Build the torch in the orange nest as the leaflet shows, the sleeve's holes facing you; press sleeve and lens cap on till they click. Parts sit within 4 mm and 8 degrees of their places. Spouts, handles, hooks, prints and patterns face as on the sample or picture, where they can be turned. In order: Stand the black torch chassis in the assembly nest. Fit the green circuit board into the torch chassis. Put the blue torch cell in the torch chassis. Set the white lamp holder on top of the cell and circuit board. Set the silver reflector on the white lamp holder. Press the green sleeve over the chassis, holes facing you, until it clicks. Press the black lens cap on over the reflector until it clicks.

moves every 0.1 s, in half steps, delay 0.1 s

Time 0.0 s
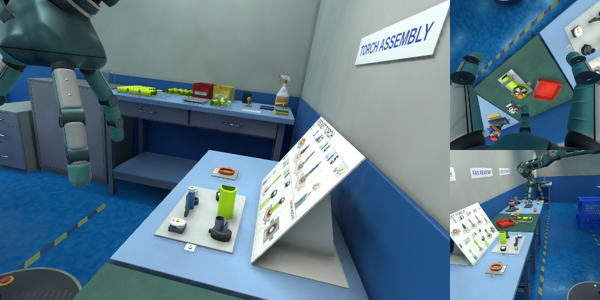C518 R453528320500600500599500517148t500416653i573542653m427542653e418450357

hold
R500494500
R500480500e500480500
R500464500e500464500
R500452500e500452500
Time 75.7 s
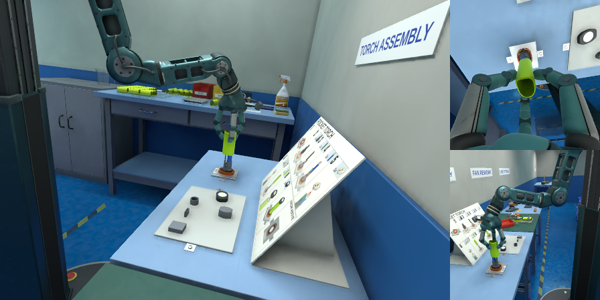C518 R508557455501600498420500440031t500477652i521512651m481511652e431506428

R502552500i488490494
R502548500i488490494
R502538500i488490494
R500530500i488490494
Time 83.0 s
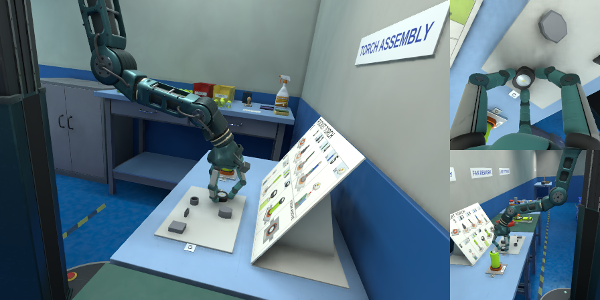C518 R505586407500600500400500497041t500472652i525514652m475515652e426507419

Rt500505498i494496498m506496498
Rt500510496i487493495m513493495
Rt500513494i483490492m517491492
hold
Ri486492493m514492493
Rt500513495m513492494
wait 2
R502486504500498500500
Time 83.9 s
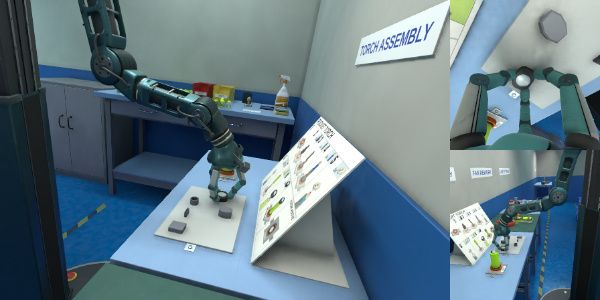C518 R505586407500600500400500497036t500473652i522513651m477513651e426507419

R502470510500492500500
R502462520500484498500
R502460528500474500500
R502458536500468500500
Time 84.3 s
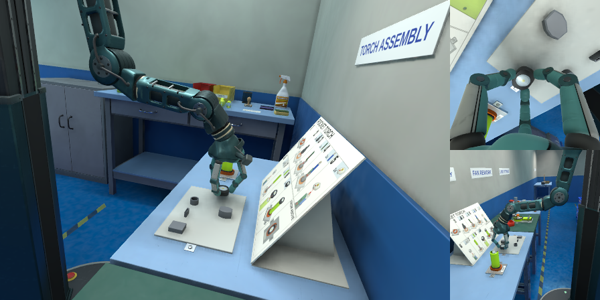C518 R505581409500600500400500491036t500473652i522513651m477513651e425507420

R504460540500466500500
R504466542500466500500
R504468544500464500500
R504470544500464500500i487491494m513491494
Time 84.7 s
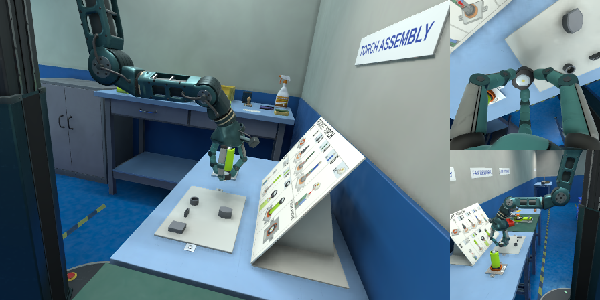C518 R506573418500600500406500467036t500473652i522513651m477513651e424508421

R506472544500464502500i487491494m513491494
R506474544500464502500i487491494m512491494
R506474544502466500500i487491494m512491494
R504478544502466500500i487491494m512491494
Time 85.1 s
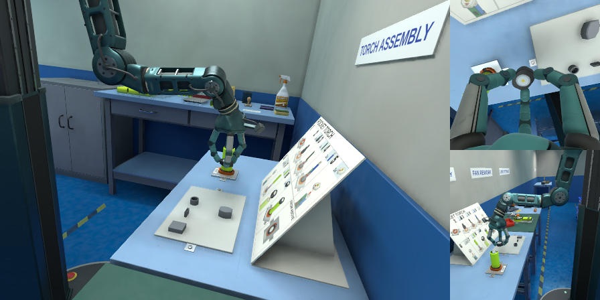C518 R507566427500600499418499443036t500473652i522513652m477513651e427507422

R504480544500464500500i487491494m512491494
R504480544500464500500i487491494m512491494
R504482542502466502500i487490494m512491494
R506482542500466502500i488490494m512491494
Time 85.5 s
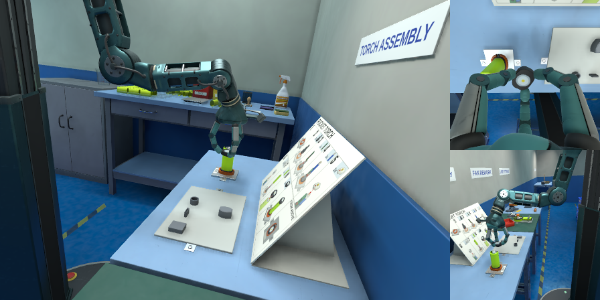C518 R508562437500600499436500423036t500473652i522513652m477513651e430506423

R506484542500464500500i488490494m512490494
R504486542502464500500i488490494m512490494
R504488540502466502500i488490494m512490494
R504490536500468502500i488490494m512490494
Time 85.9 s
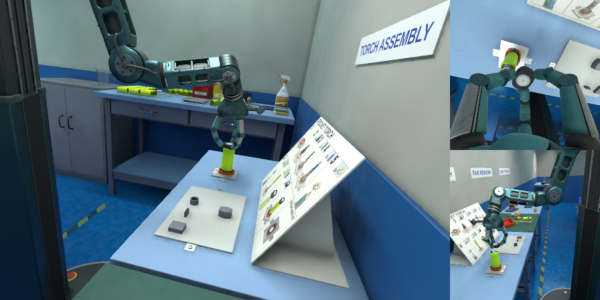C518 R509558446500600499458500409036t500473652i522513652m477513651e435505425

R504492530500472500500i488490494m512490494
R502496520500480500500i488490494m512490494
R500500512500488500500i488490494m512490495
R500500506i488490494m512490495
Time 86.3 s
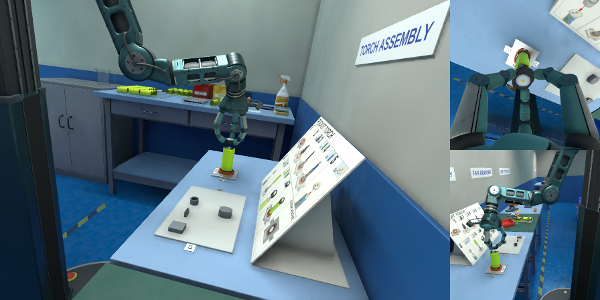C518 R509557452500600499478499403036t500473652i522513652m477513651e440503427

Ri488489494m512490494
Ri488489494m512489494
Ri488489494m512489494
Ri488489494m512489494
R500504500i488489494m512489494
R500508500i488489494m512489494
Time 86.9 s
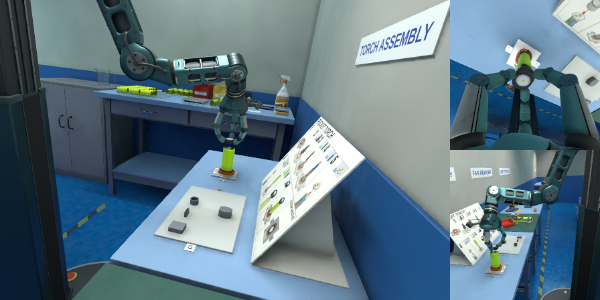C518 R509557453500600499480499402036t500473652i522513652m477513652e441503427

R500510500i488489494m512489494
R500510500500498502500i488489494m512489494
R502510500i488489494m512489494
R502510500i489489494m512489494
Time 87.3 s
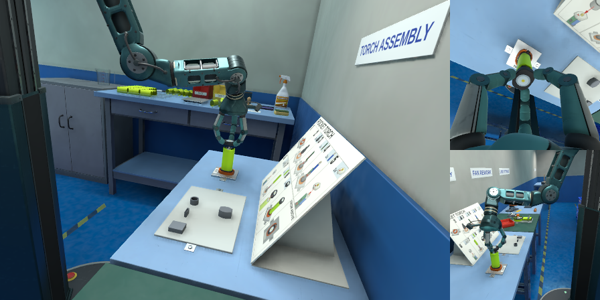C518 R509559453500600499480499402036t500473652i522513652m477513652e441503427

R500510500i489489494m511489494
R500510500t500514495i489489494m511489494
R498510500i489489494m511489494
R500510500i489489494m511489494
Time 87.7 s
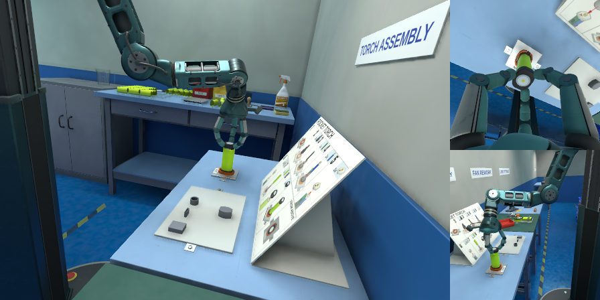C518 R510561453499600499481499402036t500473652i522513652m477513652e441503427

R500510500i489489494m511489494
R500510500i489489494m511489494
R500510500i489489494m511489494
R500508500i489489494m511489494
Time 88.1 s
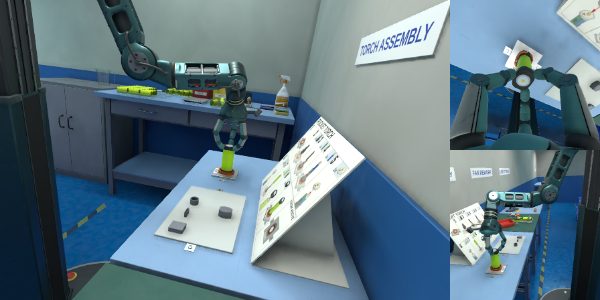C518 R510563453499600499481499402036t500474652i522513652m477513652e441503427

R500504500t500513495i489489494m511489494
Ri489489494m511489494
Ri489489494m511489494
Ri489489494m511489494
R498504500t500516493i486487492m514487492
R498508500t500519492i483485491m517485491
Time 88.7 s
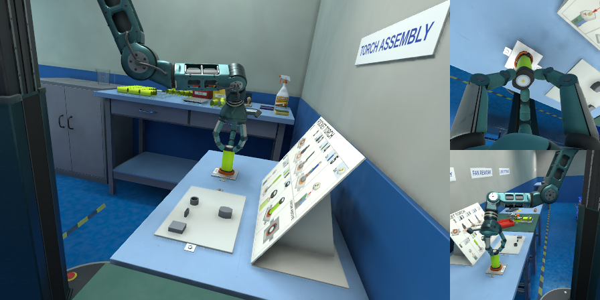C518 R510564453499600499481499402036t500473652i522513651m477513651e441503427

R498510500i483485490m517485490
R496512498i483485490m517485490
R496516498i483485490m517485490
Ri483485491m516485491
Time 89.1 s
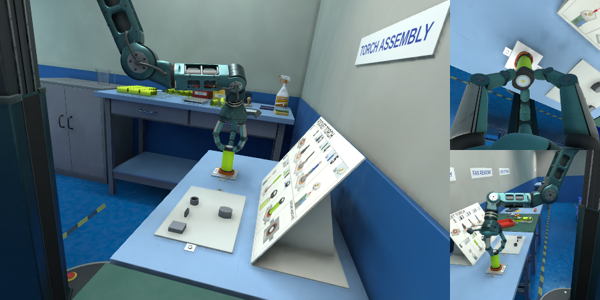C518 R510564453500600500481500402035t500474652i522513651m477513651e441503427

Ri484485491m516485491
Ri484485491m516485491
Ri484485491m516485491
Rt500523489i480483488m519483489
R494520498t500525487i478481486m522481486
R494526498t500526487i477481486m523481486
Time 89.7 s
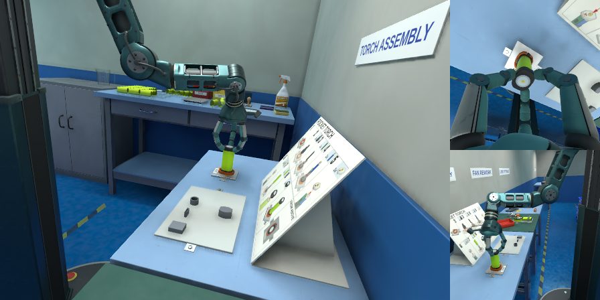C518 R510564453500600500481500402035t500474652i522513651m478513651e441503427

Rt500524489i473484484m527485485
hold
hold
R496514500t500513495i486492494m514492494
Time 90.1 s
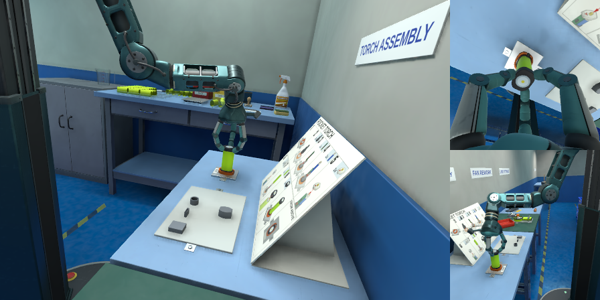C518 R509565453501600500481500402035t500474651i521512651m478513650e441503427

R498506500t500501500i500500501m501500500
R500504500t500499500i501500500m499500500
R500502500t500499500i501501500m499501500
Rt500498500i501501500m499501500
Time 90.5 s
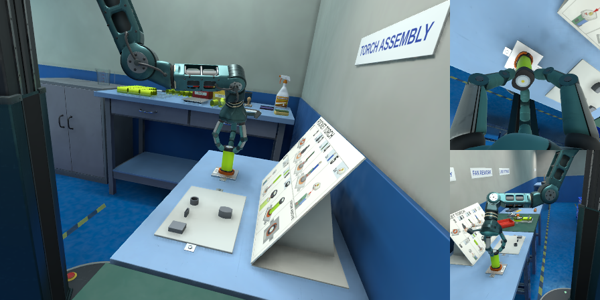C518 R510565453500600500481500402038t500472652i523513651m476514651e441503427

Rt500498500i502501500m499501500
Rt500497500i503502500m497502500
Rm498501500
Rt500498500i503502500m498501500
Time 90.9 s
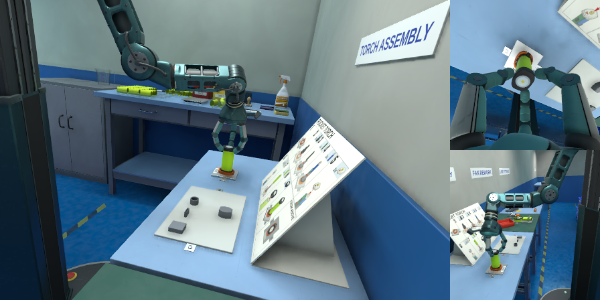C518 R509565453499600499481499402043t500469652i525514651m475515651e441503427

Rt500498500i503502501m498501501
R500498500t500496500i504502501m496502501
R500484500t500491500i508505501m491505501
R498466500t500489501i510506501m489506501
R488446502
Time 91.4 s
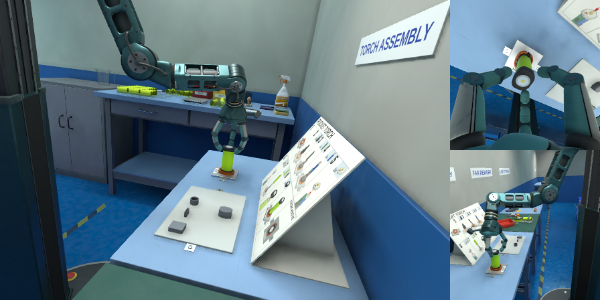C518 R509564453499600499481499402054t500464652i530518652m470517652e441503427

R476432506i505503500
R462430508t500498500
R454438510
R460456508
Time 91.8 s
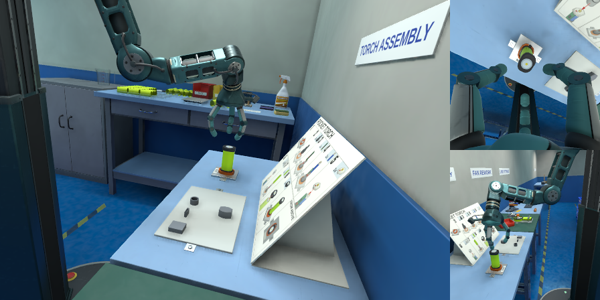C518 R505550454500600499481499402073t500455653i538522653m462522653e437504427

R474476506
R488490504
hold
hold
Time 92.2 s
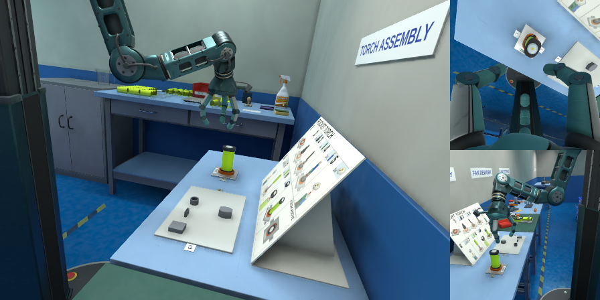C518 R498544455500600499481499402073t500455653i539522653m461522653e433505427

hold
hold
hold
hold
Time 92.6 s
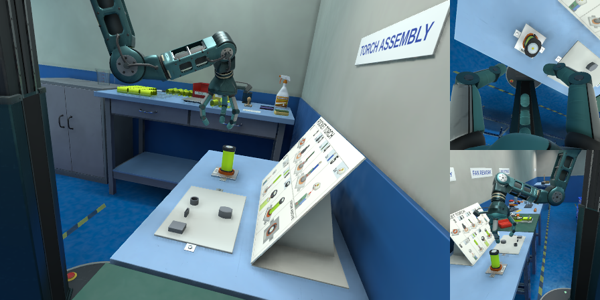C518 R498544455499600499481499402073t500455653i539522653m461522653e434505427

hold
hold
hold
hold
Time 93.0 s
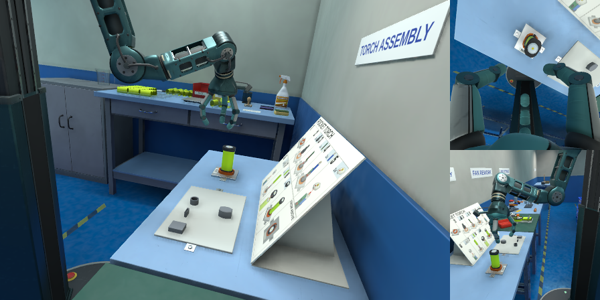C518 R499544455499600499481499402073t500455653i539522653m461522653e434505427

hold
hold
hold
hold
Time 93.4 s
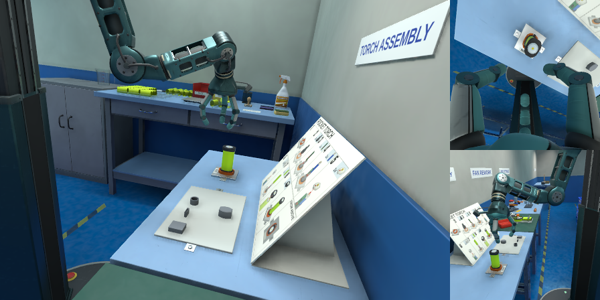C518 R499544455499600499481499402073t500455653i539522653m461522653e434505427

done
